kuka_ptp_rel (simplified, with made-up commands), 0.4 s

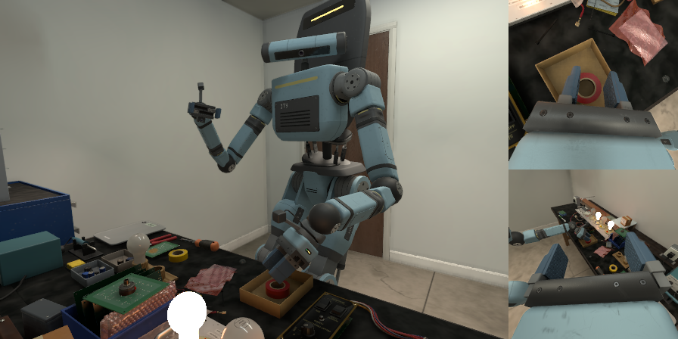R joints 31 18 -22 117 -99 58 -40, 547 -59 473, 25 97 -8, 95 -23 20, 94. L joints 8 21 7 82 49 -50 141, 643 470 57, 72 -26 -64, -34 -94 0, 40. Torso joints 435. Camera 1035 969 379, -56 -82 -13, -82 57 -3

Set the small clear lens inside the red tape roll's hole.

R: PTP_REL {A1 0.03, A2 -0.03, A3 -0.05, A4 -0.04, A5 -0.05, A6 -0.01, A7 0.01}
L: PTP_REL {A1 -2.78, A2 -5.32, A3 -2.04, A4 9.69, A5 -10.78, A6 -0.22, A7 10.12}
L: GRIP(31.5)
